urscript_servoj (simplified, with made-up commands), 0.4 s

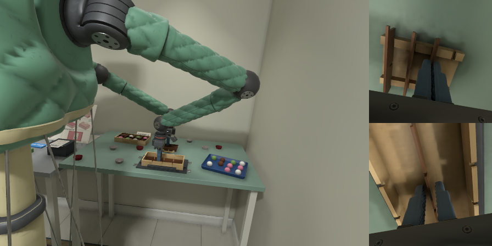R joints 66 56 -111 115 55 -61 -25, 541 -282 35, 0 0 -100, -99 -11 0, 16. L joints 72 -8 -114 54 87 -62 -16, 785 -267 34, 0 0 -100, 99 12 -1, 2. Torso joints 926. Base. Camera -492 -586 541, 95 16 -26, 19 -98 9
right: servoj([1.1441, 0.9771, -1.9437, 2.0153, 0.9685, -1.0592, -0.4340])
right: rq_move(218)
left: servoj([1.2547, -0.1442, -1.9883, 0.9454, 1.5154, -1.0852, -0.2851])
left: rq_move(250)
set_torso([0.926])
set_base([0.000, 0.000, 0.0000])

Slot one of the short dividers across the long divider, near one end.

right: servoj([1.1517, 0.9836, -1.9417, 2.0276, 0.9727, -1.0667, -0.4340])
left: servoj([1.3066, -0.1137, -1.9938, 1.0347, 1.5306, -1.0883, -0.2131])
left: rq_move(255)
set_torso([0.928])
set_base([0.000, 0.000, -0.0004])
